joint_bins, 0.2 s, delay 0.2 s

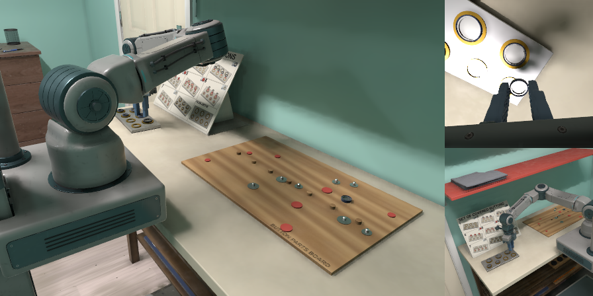R joints -12 79 80 97 -80 79 74, 355 453 61, 0 -1 -100, 54 -84 1, 24. Torso joints 510. Base. Camera -82 -683 484, 52 74 -43, 83 -56 2

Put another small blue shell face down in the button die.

118 131 126 117 127 127 122 45 129 128 128 128
